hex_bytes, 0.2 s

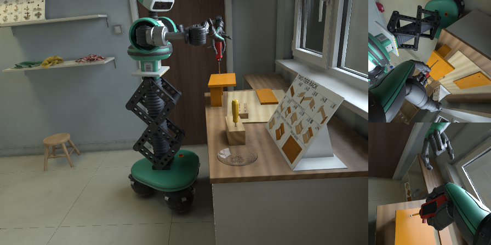R 206 245 1947, 3 100 -1, 67 -1 74, 33, tips -1 20 122, 21 65 124, 5 72 125, -13 78 121, -27 68 109. L 286 200 2091, 50 44 -74, 81 -54 22, 88, tips 15 5 124, 24 -98 125, 6 -98 125, -10 -40 66, -21 -39 60. Base. Camera 1291, -3 36 93, 100 9 0

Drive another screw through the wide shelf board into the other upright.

7FF80080C800800800CEA800800800800800800800800800800800800800800800800800800800800800158800800800800800800800800800800800800800800800800800800
